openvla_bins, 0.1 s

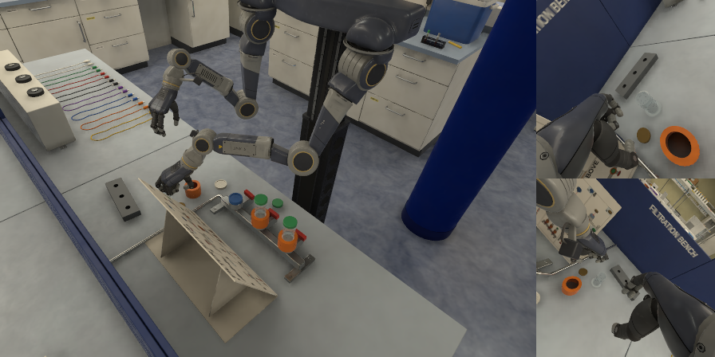R -354 -182 1166, -4 73 68, -50 57 -65, 57, tips 14 10 125, 24 82 126, 6 82 125, -10 40 66, -22 39 60. L -313 45 1125, -4 73 68, 97 -14 21, 29, tips 16 -16 107, 16 -78 107, 6 -43 74, -10 -40 67, -21 -39 60. Base. Camera 895, 4 -73 -68

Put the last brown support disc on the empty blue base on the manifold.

128 128 128 128 128 128 150 128 128 128 128 128 128 128 128 128 128 128 128 128 128 128 127 134 133 128 128 128 78 128 128 128 128 128 128 128 128 128 128 128 128 128 128 128 128 128 128
